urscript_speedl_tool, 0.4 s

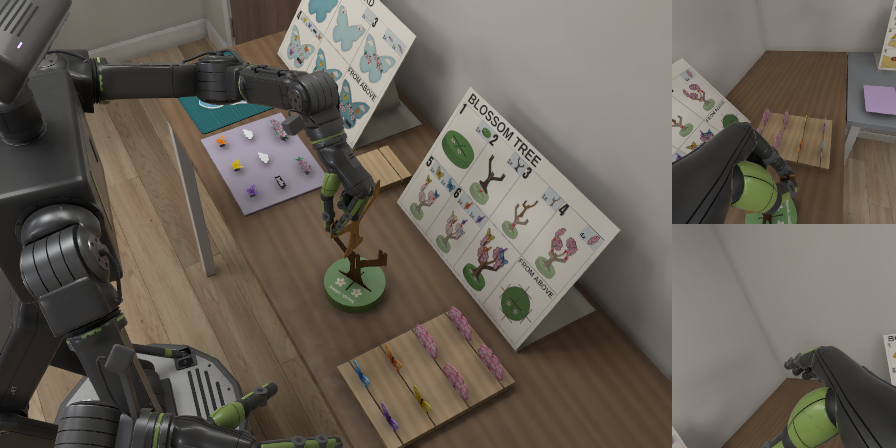R -44 737 347, 77 36 52, 62 -29 -73, 96, tips 15 -12 123, 21 106 124, 4 106 125, -13 107 122, -28 104 102. L -3 903 769, -26 88 -39, -89 -7 45, 0, tips 16 -38 125, 18 -50 125, 6 -45 62, -10 -43 56, -22 -42 51. Base. Camera 1144, 0 76 65, 100 0 0

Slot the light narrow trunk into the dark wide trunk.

speedl(in_tool([0.000, 0.000, 0.000, 0.00, 0.00, 0.00]), a=5) # right
rq_move(0) # right
set_thumb([0.000, 0.000, 0.000]) # right
set_index([0.000, 0.000, 0.000]) # right
set_middle([0.000, 0.000, 0.000]) # right
set_ring([0.000, 0.000, 0.000]) # right
set_little([0.000, 0.000, 0.000]) # right
speedl(in_tool([-0.020, -0.010, 0.046, 0.05, 0.02, 0.03]), a=5) # left
rq_move(255) # left
set_thumb([0.004, 0.000, 0.000]) # left
set_index([0.000, 0.000, 0.000]) # left
set_middle([0.000, 0.000, 0.000]) # left
set_ring([0.000, 0.000, 0.000]) # left
set_little([0.000, 0.000, 0.000]) # left
set_base([0.000, 0.000, 0.000])
